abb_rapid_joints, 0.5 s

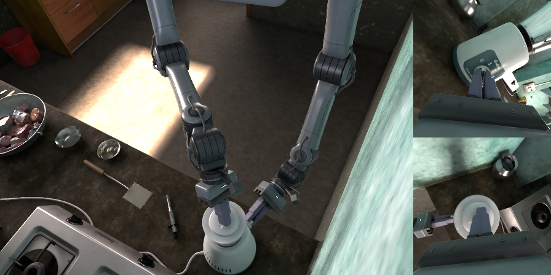R joints 18 -9 -38 81 -2 -68 153, 541 116 290, 45 29 -84, 86 -41 32, 0. L joints -3 7 -14 46 -14 40 -137, 444 154 70, 90 -41 -17, -16 -67 73, 9. Torso joints 695. Base. Camera 782 258 1059, -49 -29 -82, -36 92 -11
T_ROB_R: MoveAbsJ [18.4,-8.9,-38.2,80.6,-1.7,-68.2,152.7], vmax, fine, tool0;
T_ROB_R: g_MoveTo 0.0;
T_ROB_L: MoveAbsJ [-3.4,7.1,-14.4,45.6,-13.5,39.6,-136.6], vmax, fine, tool0;
T_ROB_L: g_MoveTo 8.9;
Set_torso [695.1];
Set_base [0.0,0.0,0.0];

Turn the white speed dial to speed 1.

T_ROB_R: MoveAbsJ [18.3,-8.8,-38.2,80.0,-1.7,-67.9,152.8], vmax, fine, tool0;
T_ROB_R: g_MoveTo 0.3;
T_ROB_L: MoveAbsJ [-3.4,9.0,-20.9,46.8,-5.2,39.9,-149.7], vmax, fine, tool0;
T_ROB_L: g_MoveTo 0.0;
Set_base [0.1,0.0,0.0];
